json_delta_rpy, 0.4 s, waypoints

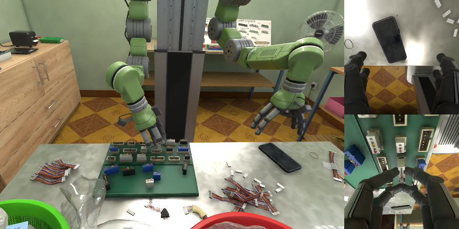R 473 -105 62, 0 41 -91, -100 0 0, 5, tips 18 -10 145, 18 11 146, -18 4 145, -18 -5 145. L 467 302 117, 0 0 -100, 0 -100 0, 126, tips 18 74 147, 18 -74 147, -18 -74 147, -18 74 147. Base. Camera 998 -104 490, -85 6 -51, 5 100 4

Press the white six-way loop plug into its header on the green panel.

{"right": {"position": {"x": 0.7, "y": 1.1, "z": -5.2}, "rotation": {"roll": -0.1, "pitch": 1.6, "yaw": -1.0}, "grip": 0.00, "thumb": {"thumb_x": 0.8, "thumb_y": 26.0, "thumb_z": -15.0}, "index": {"index_x": -1.0, "index_y": -38.0, "index_z": -26.0}, "middle": {"middle_x": 0.0, "middle_y": -34.6, "middle_z": -25.2}, "ring": {"ring_x": 0.0, "ring_y": 34.6, "ring_z": -25.1}}, "left": {"position": {"x": 0.9, "y": 0.1, "z": -0.5}}, "base": {"forward": -0.5, "left": -0.4, "turn_left": 0.0}}
